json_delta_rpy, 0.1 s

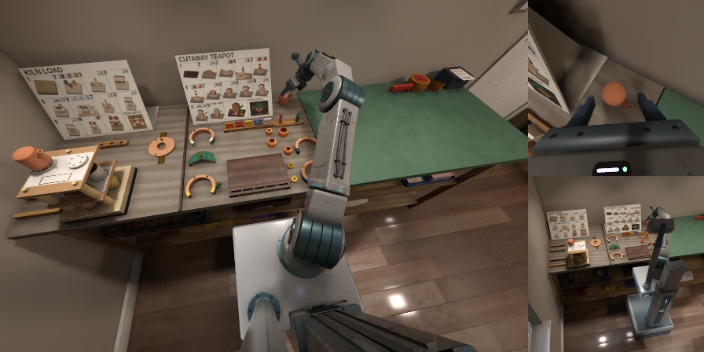R 828 -134 926, 46 31 -83, 56 -83 0, 78. Base. Camera -11 138 1493, 51 -9 -86, -17 -99 0

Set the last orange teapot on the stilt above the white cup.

{"arm": {"position": {"x": 2.9, "y": 2.0, "z": -12.1}, "rotation": {"roll": -0.5, "pitch": 0.0, "yaw": 0.2}}}
